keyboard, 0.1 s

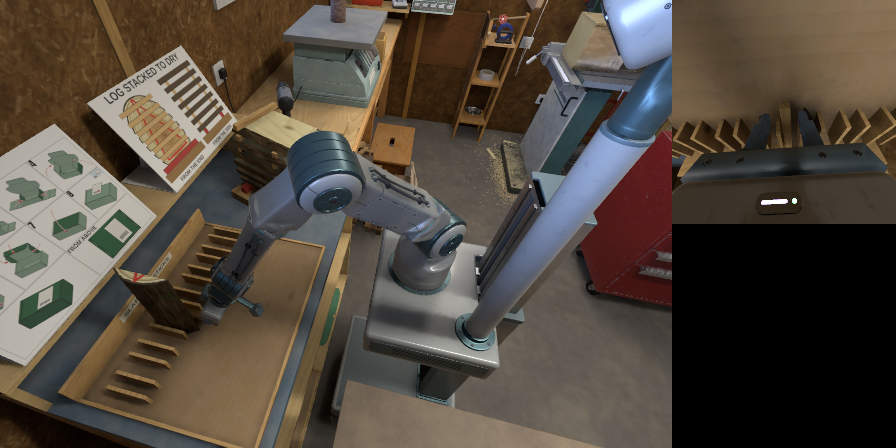R -308 786 410, -45 88 11, -23 0 -97, 40. Base. Camera 844, 1 73 68, 100 -2 0

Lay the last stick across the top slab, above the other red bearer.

> a2 f5
